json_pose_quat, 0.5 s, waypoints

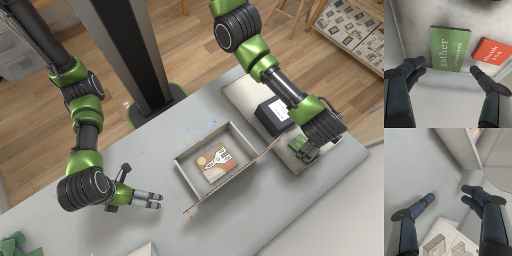R 555 -256 870, 46 45 -77, 55 54 64, 50, tips 0 -34 145, 12 34 147, -12 33 146. L 733 286 824, 22 2 -98, -8 100 0, 85, tips 0 52 146, 12 -51 147, -12 -50 146. Base. Camera 667 -133 1497, -34 17 -92, 58 81 -6
{"right": {"position": [0.555, -0.256, 0.870], "rotation": [0.131, 0.365, 0.867, 0.314], "gripper": 0.050, "thumb": [0.000, -0.034, 0.145], "index": [0.012, 0.034, 0.147], "middle": [-0.012, 0.033, 0.146]}, "left": {"position": [0.733, 0.286, 0.824], "rotation": [0.111, -0.039, 0.993, 0.004], "gripper": 0.085, "thumb": [0.000, 0.052, 0.146], "index": [0.012, -0.051, 0.147], "middle": [-0.012, -0.050, 0.146]}, "base": [0.000, 0.000, 0.000]}

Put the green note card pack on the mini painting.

{"right": {"gripper": 0.051, "index": [0.012, 0.033, 0.147], "middle": [-0.012, 0.034, 0.147]}, "left": {"position": [0.732, 0.285, 0.804], "rotation": [0.112, -0.039, 0.993, 0.004], "gripper": 0.081, "thumb": [0.000, 0.049, 0.146], "index": [0.012, -0.047, 0.147], "middle": [-0.012, -0.045, 0.146]}}
